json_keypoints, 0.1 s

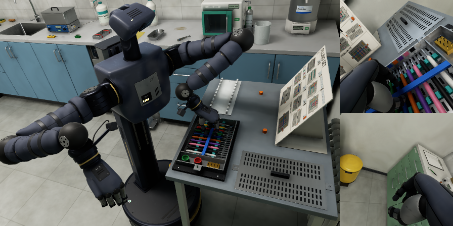R 459 -401 1083, 0 0 -100, 100 0 0, 5, tips 15 33 124, 16 61 125, 6 44 74, -10 40 66, -21 39 59. L 376 96 926, 0 1 -100, -90 -43 -1, 10, tips 15 -28 125, 15 -65 125, 6 -42 73, -10 -40 66, -21 -38 59. Base. Camera 924 -531 1707, -62 48 -61, 68 72 -13
{"right": {"points": [459.0, -401.1, 1202.9, 447.0, -401.1, 1082.8, 471.8, -401.0, 1082.9], "thumb": [15.0, 32.6, 124.5], "index": [15.7, 61.1, 125.1], "middle": [6.2, 43.5, 74.1], "ring": [-9.7, 40.1, 66.0], "little": [-21.1, 39.3, 59.5]}, "left": {"points": [375.7, 95.2, 1046.3, 362.4, 89.3, 926.2, 389.9, 102.5, 926.4], "thumb": [15.2, -28.5, 124.8], "index": [15.3, -65.4, 125.3], "middle": [6.4, -42.5, 72.9], "ring": [-10.2, -40.4, 65.6], "little": [-21.5, -38.4, 58.7]}, "base": [0.0, 0.0, 0.000]}

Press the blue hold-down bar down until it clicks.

{"right": {"points": [458.9, -401.0, 1203.0, 446.8, -400.9, 1082.9, 471.7, -400.9, 1083.0], "thumb": [15.1, 32.4, 124.5], "index": [15.6, 61.1, 125.0], "middle": [6.1, 44.1, 73.2], "ring": [-9.7, 40.7, 65.2], "little": [-20.9, 39.3, 59.5]}, "left": {"points": [381.9, 98.2, 1052.2, 368.6, 92.5, 932.1, 395.7, 105.5, 932.3], "thumb": [15.3, -27.7, 124.8], "index": [15.1, -65.2, 125.2], "middle": [6.4, -42.8, 73.1], "ring": [-10.2, -40.4, 66.3], "little": [-21.2, -39.3, 59.1]}}
